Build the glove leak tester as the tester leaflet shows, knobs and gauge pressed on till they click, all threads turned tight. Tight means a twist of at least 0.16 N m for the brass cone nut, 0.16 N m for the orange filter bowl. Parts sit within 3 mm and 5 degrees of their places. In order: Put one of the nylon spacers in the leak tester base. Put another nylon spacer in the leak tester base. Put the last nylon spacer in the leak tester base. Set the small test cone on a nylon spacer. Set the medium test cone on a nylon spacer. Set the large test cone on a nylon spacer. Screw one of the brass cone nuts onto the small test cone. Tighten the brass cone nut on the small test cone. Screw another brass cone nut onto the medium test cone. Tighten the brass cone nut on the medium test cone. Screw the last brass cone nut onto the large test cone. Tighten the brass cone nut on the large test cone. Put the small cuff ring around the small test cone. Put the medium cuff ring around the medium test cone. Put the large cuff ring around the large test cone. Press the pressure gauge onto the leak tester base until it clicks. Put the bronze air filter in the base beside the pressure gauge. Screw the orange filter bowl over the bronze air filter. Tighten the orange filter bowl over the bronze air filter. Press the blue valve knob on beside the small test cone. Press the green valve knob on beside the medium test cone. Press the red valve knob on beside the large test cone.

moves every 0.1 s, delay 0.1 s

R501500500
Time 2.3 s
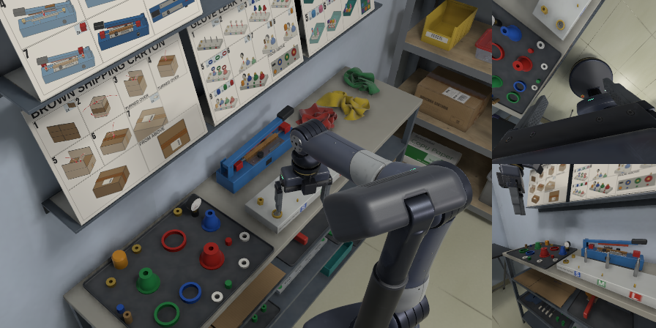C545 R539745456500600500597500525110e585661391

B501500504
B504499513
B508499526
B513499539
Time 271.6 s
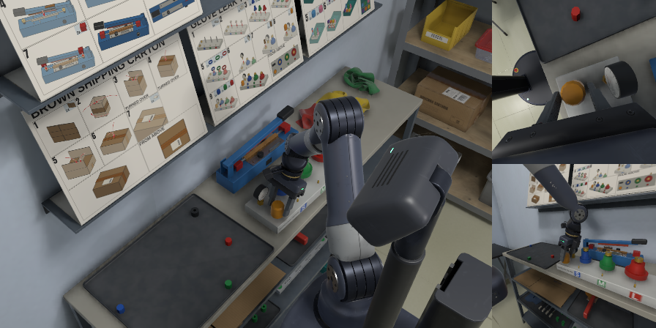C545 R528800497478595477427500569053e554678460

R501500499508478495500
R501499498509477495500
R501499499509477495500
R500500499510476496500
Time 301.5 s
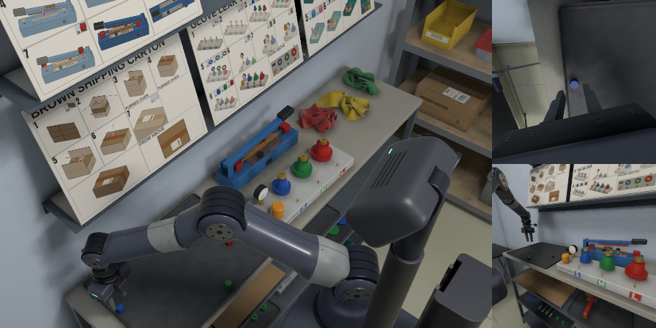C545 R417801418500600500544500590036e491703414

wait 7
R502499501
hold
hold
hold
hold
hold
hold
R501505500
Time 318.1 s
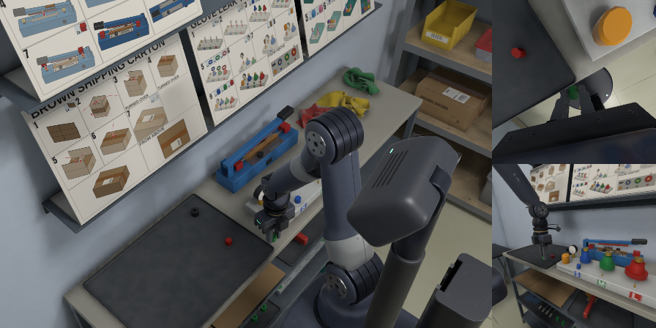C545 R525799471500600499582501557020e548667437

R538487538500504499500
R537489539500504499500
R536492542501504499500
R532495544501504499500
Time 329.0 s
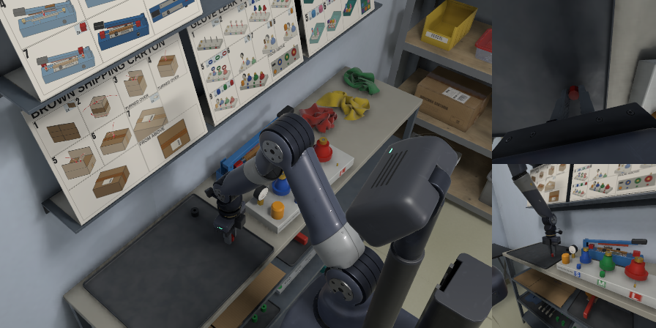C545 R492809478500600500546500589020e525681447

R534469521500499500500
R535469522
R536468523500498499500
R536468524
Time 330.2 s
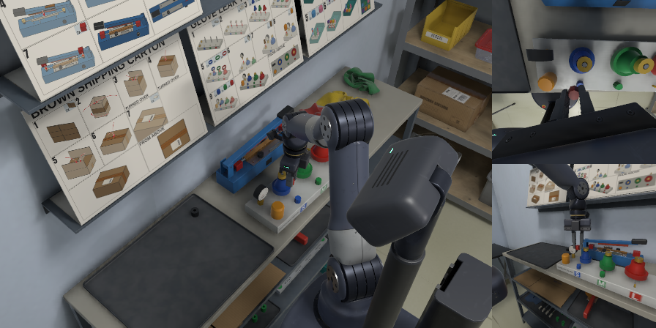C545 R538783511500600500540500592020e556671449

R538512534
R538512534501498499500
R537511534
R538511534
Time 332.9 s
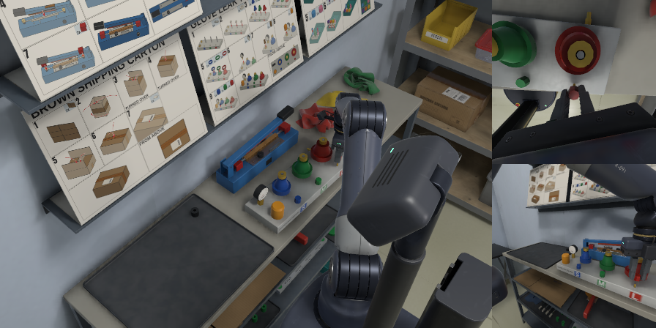C545 R581796552500600500534500594020e574695480

R500509499
R500508499
R500508499
R500508499
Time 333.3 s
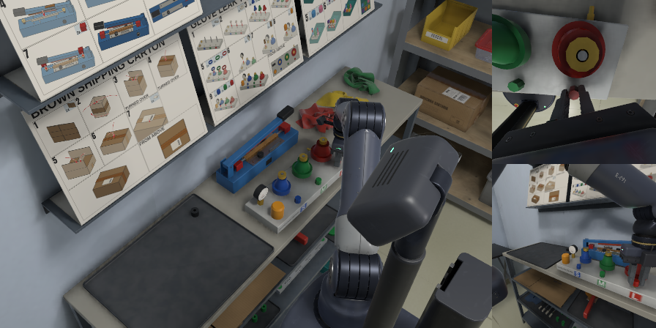C545 R582802552500600500534500594020e575697482

R500508499
R500510499
R500513499
R499514499
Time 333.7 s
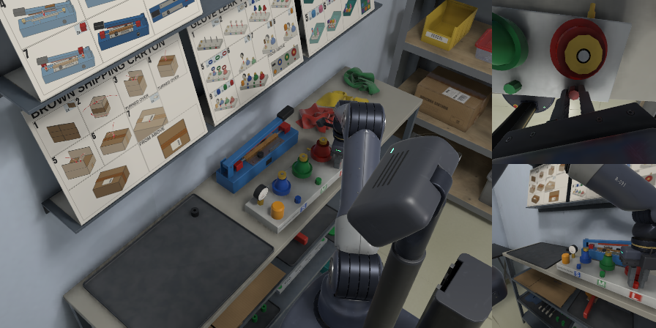C545 R582804552500600500534500594020e575698482

R499512499
R499508499
R500504499
R500500499
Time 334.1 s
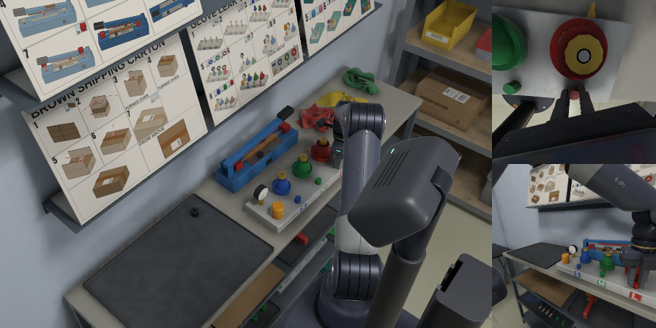C545 R582804552500600500534499594020e575698482

R500498499
R500497499
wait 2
R499497499500500500513
hold
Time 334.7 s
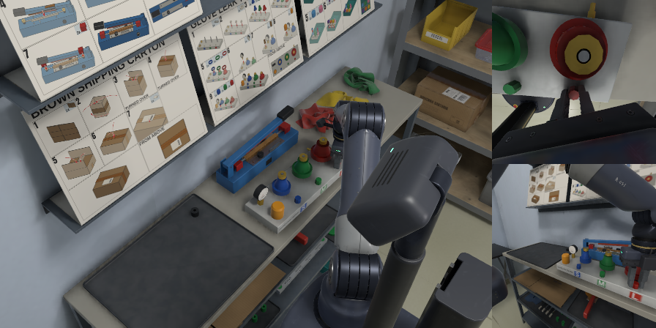C545 R582804552500600500533500594020e575698482

hold
hold
hold
hold
hold
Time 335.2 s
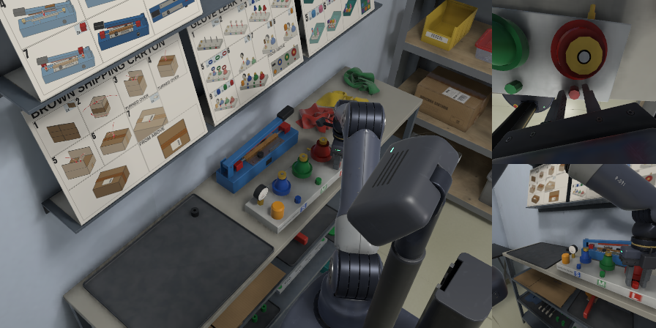C545 R582803552500600500533500594033e575697482

R501491499
R502481498
R505471495
R510465490
R516461485
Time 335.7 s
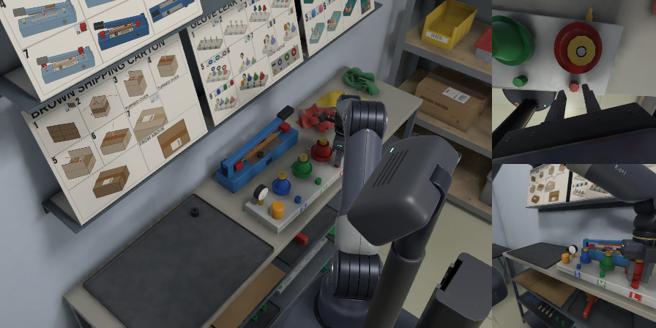C545 R583796551500600500533500594033e575694479

R521458482
R521460482
R518465484
R513475488
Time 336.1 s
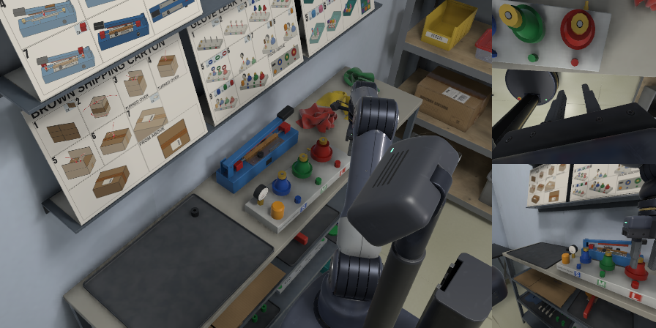C545 R591779544500600501533499594033e578684469

R509484492
R504492496
hold
hold
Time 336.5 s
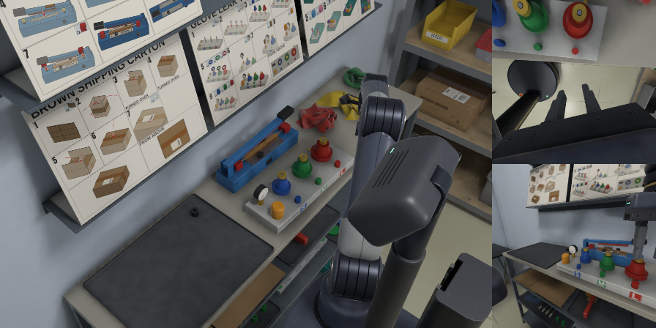C545 R595771541500600500533500594033e579680464

hold
hold
hold
hold
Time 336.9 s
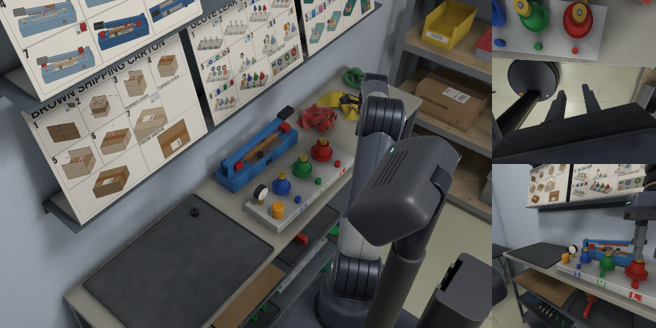C545 R595771541500600500533500594033e579680464

hold
hold
hold
hold
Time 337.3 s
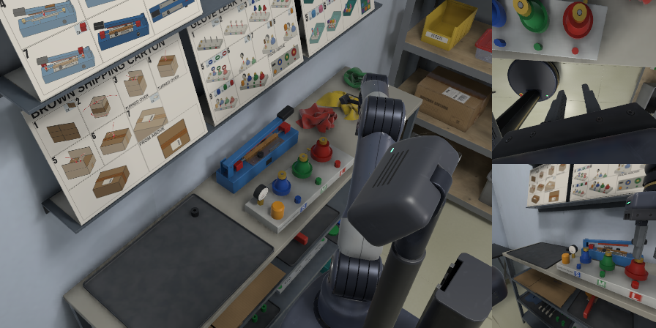C545 R595771541500600500533500594033e579680464

done
